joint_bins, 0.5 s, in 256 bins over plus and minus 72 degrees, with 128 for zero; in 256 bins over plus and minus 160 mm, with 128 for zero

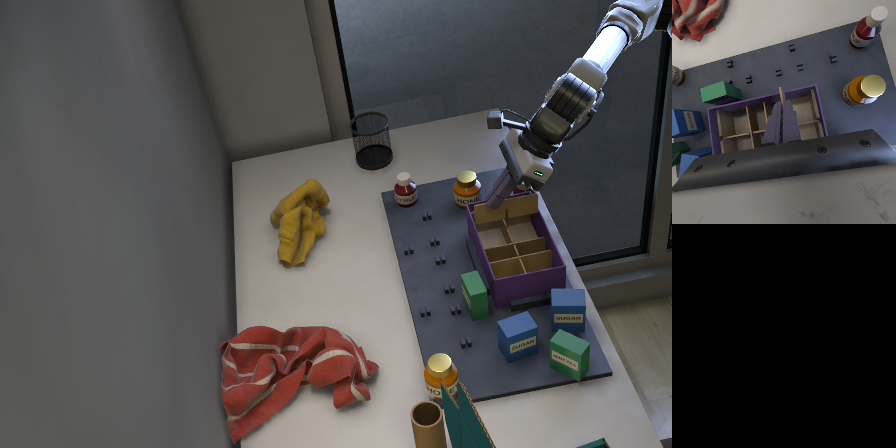R joints 94 99 -84 125 -108 67 56, 701 -236 129, 56 -18 -81, -31 -95 0, 1. Torso joints 562. Base. Camera 1277 730 1094, -21 -73 -65, -90 41 -16

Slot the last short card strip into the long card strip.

128 123 120 129 118 125 131 0 128 128 128 128
